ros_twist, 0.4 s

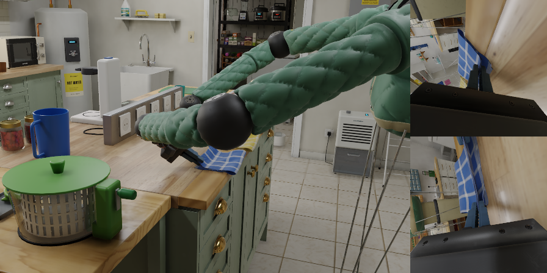R 701 -57 939, -64 51 -58, 67 -1 -74, 4. L 695 110 937, -66 -45 -60, 67 -1 -74, 5. Base. Camera 264 1320 1400, 31 -91 -28, -94 -33 2

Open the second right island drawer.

right_twist: {linear: {x: 0.000, y: 0.001, z: 0.006}, angular: {x: -0.01, y: 0.00, z: 0.00}}
right_gripper: {position: 0.018}
left_twist: {linear: {x: -0.001, y: -0.002, z: 0.007}, angular: {x: 0.01, y: 0.00, z: -0.02}}
left_gripper: {position: 0.014}
cmd_vel: {linear: {x: 0.000, y: 0.000}, angular: {z: 0.000}}
